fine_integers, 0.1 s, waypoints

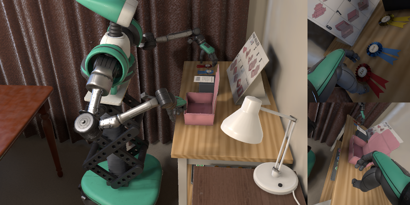R 359 -275 939, 6 16 -98, 31 93 18, 31, tips 15 24 124, 24 70 125, 6 70 125, -10 40 66, -22 39 59. L 513 536 824, 0 0 -100, -87 50 0, 80, tips 15 0 124, 23 -94 125, 6 -94 125, -10 -41 66, -21 -40 59. Base. Camera 475 -1549 1798, -14 84 -52, 99 13 -5
35900,-27461,93941,4977,30530,2699,3060,1470,2417,12433,2394,6956,12545,650,6998,12496,-1030,4029,6572,-2178,3884,5919,51309,53594,82427,-15706,27165,-50,7962,1463,36,12407,2346,-9450,12534,618,-9402,12477,-969,-4074,6623,-2144,-3957,5909,0,0,0

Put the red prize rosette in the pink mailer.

35920,-27441,94023,4978,30531,2697,3076,1489,2490,12446,2397,7011,12549,652,6993,12499,-1042,4049,6485,-2117,3886,5891,51308,53574,81891,-15722,27167,78,7986,1471,38,12403,2341,-9391,12530,614,-9383,12477,-971,-4076,6638,-2126,-3957,5912,15,16,-2
